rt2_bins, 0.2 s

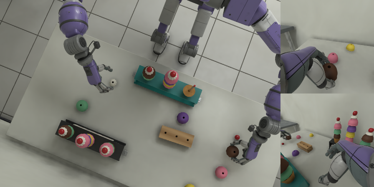R 522 -201 944, -19 54 -82, 94 34 0, 66, tips 15 7 124, 24 87 126, 6 87 125, -10 40 66. L 607 447 802, 27 -51 -82, -88 -47 0, 50, tips 15 -13 124, 24 -78 126, 7 -79 125, -10 -40 61. Base. Camera 695 16 2256, -12 -5 -99, -37 93 0

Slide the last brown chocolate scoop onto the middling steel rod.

0 128 128 128 128 128 128 80 128 128 128 128 128 128 128 128 128 128 128 128 115 106 154 129 128 107 160 128 128 128 128 128 128 128 128 128 128 128 126 128 128 128
